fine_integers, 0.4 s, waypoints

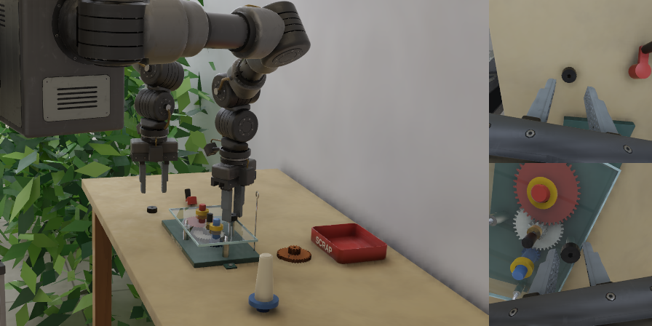R 485 -3 65, 0 0 -100, 93 36 0, 33. L 419 250 64, 0 -1 -100, 94 -35 0, 40. Base. Camera -437 -1348 627, 56 79 -26, 82 -56 5
48453,-286,6468,17803,25871,-23,3295,41868,25031,6400,25788,17826,-38,3993,0,0,0

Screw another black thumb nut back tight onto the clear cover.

48448,-252,6481,11338,29288,-41,0,41856,25023,6407,25790,17827,-40,3993,-7,-1,3
